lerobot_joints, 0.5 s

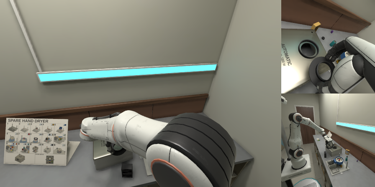R joints -33 5 118 -64 70 85, 530 153 169, -1 -2 -100, 68 -73 1, 82, tips 22 18 177, 34 118 178, 9 123 178, -14 61 80, -31 59 72. Torso joints 541. Base. Camera 30 135 776, 86 -21 -47, -24 -97 0
{"j1.pos": -33.5, "j2.pos": 5.2, "j3.pos": 117.8, "j4.pos": -63.9, "j5.pos": 70.2, "j6.pos": 85.1, "grip.pos": 60, "thumb_x.pos": 21.8, "thumb_y.pos": 17.9, "thumb_z.pos": 176.9, "index_x.pos": 33.7, "index_y.pos": 118.5, "index_z.pos": 178.2, "middle_x.pos": 9.1, "middle_y.pos": 123.4, "middle_z.pos": 177.9, "ring_x.pos": -14.1, "ring_y.pos": 60.5, "ring_z.pos": 79.7, "little_x.pos": -31.2, "little_y.pos": 59.2, "little_z.pos": 72.4, "t1.pos": 540.9, "forward.pos": 0.0, "left.pos": 0.0, "turn_left.pos": 0.0}

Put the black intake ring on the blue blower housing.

{"j1.pos": -18.0, "j2.pos": -0.8, "j3.pos": 125.1, "j4.pos": -63.8, "j5.pos": 58.4, "j6.pos": 79.5, "grip.pos": 49, "thumb_x.pos": 22.1, "thumb_y.pos": 22.5, "thumb_z.pos": 176.6, "index_x.pos": 33.1, "index_y.pos": 115.9, "index_z.pos": 178.1, "middle_x.pos": 9.0, "middle_y.pos": 120.9, "middle_z.pos": 177.7, "ring_x.pos": -14.2, "ring_y.pos": 60.0, "ring_z.pos": 79.9, "little_x.pos": -30.2, "little_y.pos": 58.6, "little_z.pos": 72.8, "t1.pos": 540.9, "forward.pos": 0.1, "left.pos": -0.1, "turn_left.pos": 0.0}
